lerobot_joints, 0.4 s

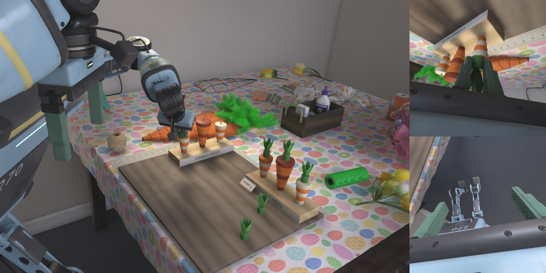R joints 158 43 -81 104 -51 115 -109, 378 -210 455, 0 0 -100, 0 -100 0, 110. L joints 135 64 -113 127 69 -108 -38, 424 407 154, 8 58 -81, -99 15 1, 20. Torso joints 377. Base. Camera 610 -663 704, -9 88 -46, 99 12 5
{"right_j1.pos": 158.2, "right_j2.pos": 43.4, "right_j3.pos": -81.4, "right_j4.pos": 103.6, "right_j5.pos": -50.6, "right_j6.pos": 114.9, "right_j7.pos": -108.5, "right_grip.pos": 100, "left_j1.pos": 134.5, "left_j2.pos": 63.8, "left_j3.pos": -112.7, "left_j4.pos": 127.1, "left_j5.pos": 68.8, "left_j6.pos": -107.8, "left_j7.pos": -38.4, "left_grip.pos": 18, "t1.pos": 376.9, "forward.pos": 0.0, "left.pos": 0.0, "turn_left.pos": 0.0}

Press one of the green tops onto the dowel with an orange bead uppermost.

{"right_j1.pos": 158.1, "right_j2.pos": 43.5, "right_j3.pos": -81.5, "right_j4.pos": 103.7, "right_j5.pos": -50.7, "right_j6.pos": 114.8, "right_j7.pos": -108.6, "right_grip.pos": 100, "left_j1.pos": 137.4, "left_j2.pos": 66.7, "left_j3.pos": -114.5, "left_j4.pos": 130.2, "left_j5.pos": 68.0, "left_j6.pos": -107.6, "left_j7.pos": -41.1, "left_grip.pos": 10, "t1.pos": 377.5, "forward.pos": 0.0, "left.pos": -0.1, "turn_left.pos": 0.0}
